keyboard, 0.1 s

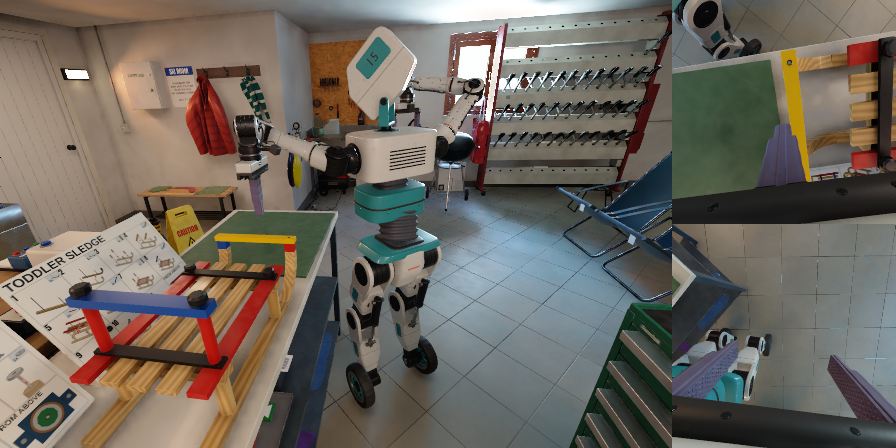R 342 235 1607, 0 100 0, 89 0 46, 128. L -259 342 909, 0 100 0, -16 0 -99, 0. Base. Camera 602, -2 40 92, 100 4 0

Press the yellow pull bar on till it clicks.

L> d13 r19 w11 z40
